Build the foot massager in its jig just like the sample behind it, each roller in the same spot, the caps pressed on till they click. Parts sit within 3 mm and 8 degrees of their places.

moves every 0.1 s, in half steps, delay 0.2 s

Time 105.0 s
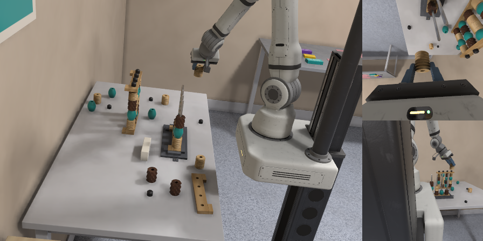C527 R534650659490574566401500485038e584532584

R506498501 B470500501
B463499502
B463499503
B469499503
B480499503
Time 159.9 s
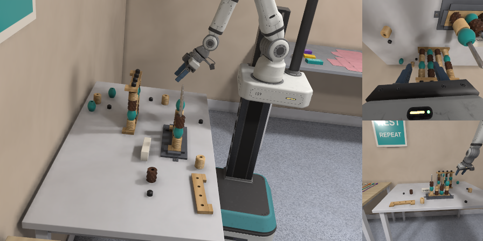C527 R509676690441581500508506401057e580542697

R408534559497490504500
R411534557497490504500
R411536555497490504500
R411538555495488503500
R409538555495488503500
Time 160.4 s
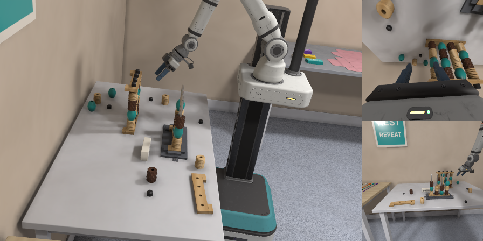C527 R486685706440580493517504401057e562552709

R409538555497490504500
R408538551497490506500
R408538549497490506500
R406538550497490506500
R406538548499490506500
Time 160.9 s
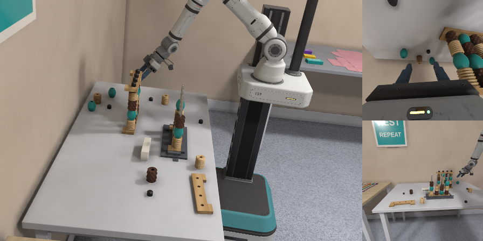C527 R462695721439577484526501403057e547569721

R408538547499490504500
R415536544499490504500
R426530538497492504500
R442522528497494504500
R458514519499496504500
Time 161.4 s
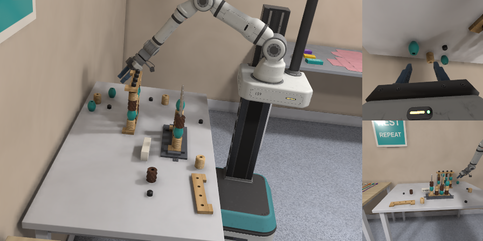C527 R439706734438575477535500406057e536590731

R476508510
R489504504
R496500501500498500500
hold
R500500500500500500500
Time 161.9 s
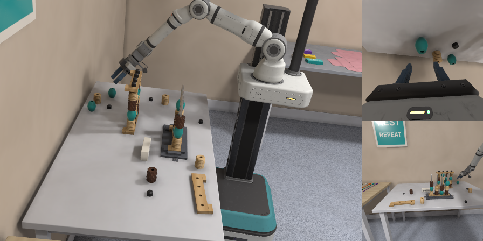C527 R431709738437574475537500407057e533601734

R500506498
R498520498
R496540497
R494556497
R494562497
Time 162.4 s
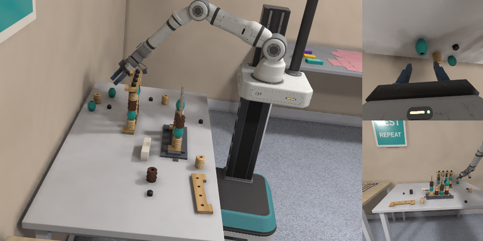C527 R431712738438574475537500407057e532603734

R494558497
R496546497
R498534498
R498520500
hold
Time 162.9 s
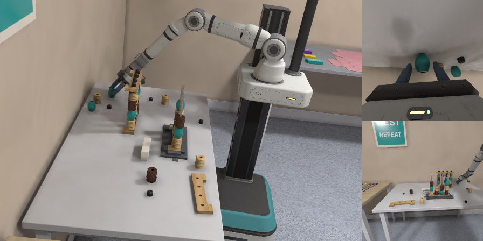C527 R430725737438574475537500407057e529615735

hold
hold
hold
R500500500502500500460
R500500500502500500460
R500500498500500500460
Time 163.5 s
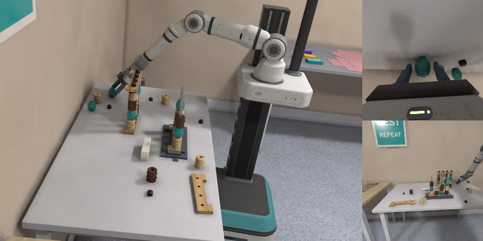C527 R429728737438574475537500407057e529618735

R500500500500500500460
R500500500500500500490
R500500500500500500490
R500496500500500500490
R500482500
R500460500
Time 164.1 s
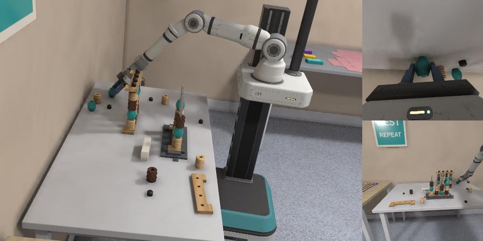C527 R429728737437574476537501407040e529618734

R500434498
R499412494500502500500
R495400481500504502500
R492396466499508506500
R490402452499510508500
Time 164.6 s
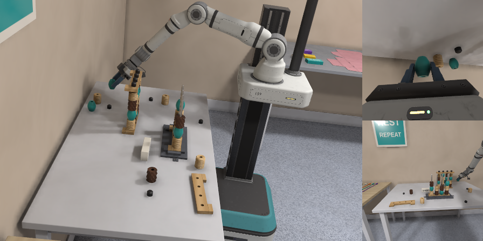C527 R429712736437574476536501407040e531607734

R488408439499512508500
R490414431498514510500
R495418426498514510500
R503422423496514510500
R510424419495512507500
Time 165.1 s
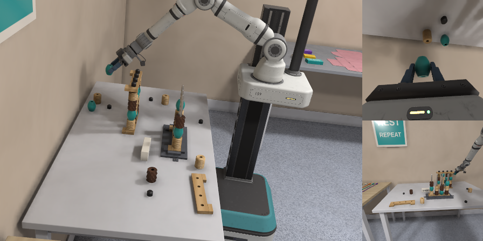C527 R427688721429568483526502403040e536587723

R520430418495510505500
R531434418495508505500
R544440421495506503500
R556444423496506501500
R566450426496504501500
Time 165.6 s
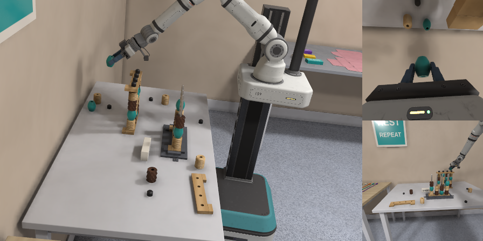C527 R432669700424563487517500401040e544571709

R571456429498504500500
R579464435498504498500
R584470436499504496500
R588476438499504496500
R590480439499504494500
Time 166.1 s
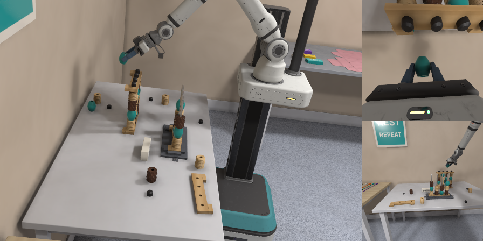C527 R450657681423563489513497401040e559556699

R592484441499504494500
R593488443499504492500
R596492448501504492500
R596494450501504494500
R598494450501506494500
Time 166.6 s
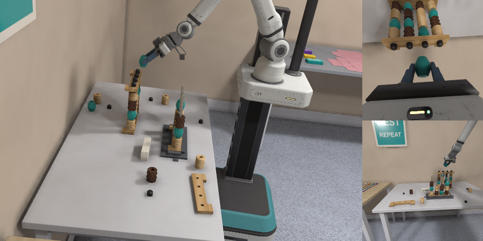C527 R472653667426567491509496400040e575545692

R598496450501506494500
R600498451501504494500
R598500450503504494500
R594506452503506492500
R588516452503506492500
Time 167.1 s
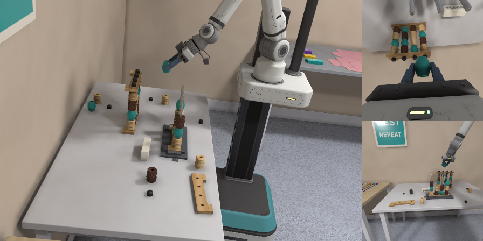C527 R501652652429571495504497400040e590539687

R567534465501504494500
R543544477501502496500
R518544489500502498500
R505532495
R502518500
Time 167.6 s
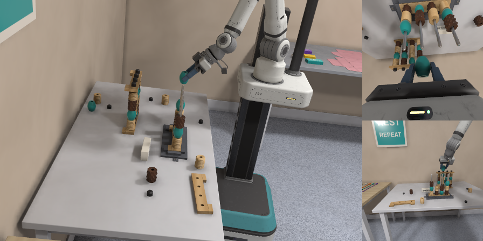C527 R518659643433574499500499400040e596538681

hold
R500500500
hold
hold
hold
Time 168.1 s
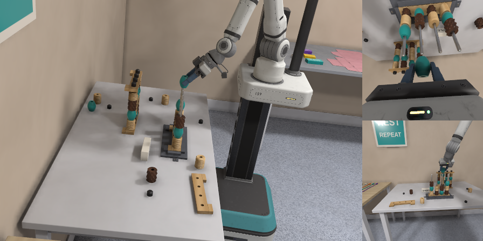C527 R519662642433574499500499400040e593540678

R498506502502500500500
R498514502502500498500
R498520500502500498500
R500520500
R500528500
R500538500
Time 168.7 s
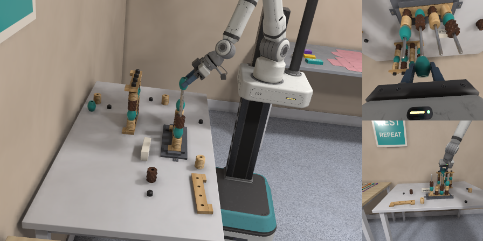C527 R518665643433574500500501400040e592541676

R500554500
R500564500
R500564500
R500556500
R500540500
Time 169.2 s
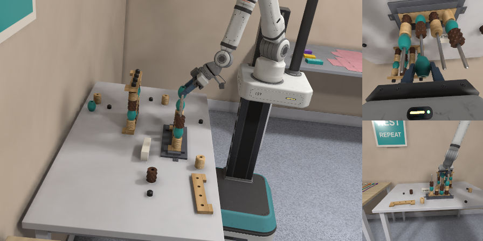C527 R518675643433574501500501400040e584548668

R500526500
R500512500
hold
hold
hold
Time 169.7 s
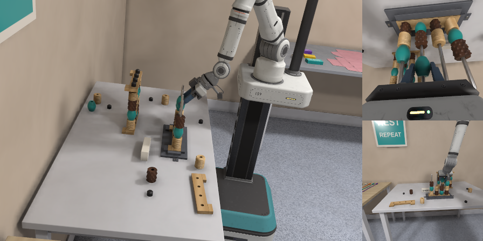C527 R518686642433574500500501400040e578555663

R500500500500500500517
hold
hold
hold
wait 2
R510496502
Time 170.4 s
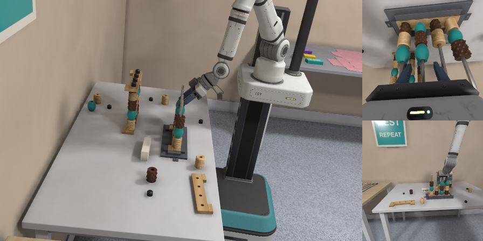C527 R518687642433574500500501400057e578555662

R524488500
R540482503
R553476511
R549480531502502498500
R534490559503504494500
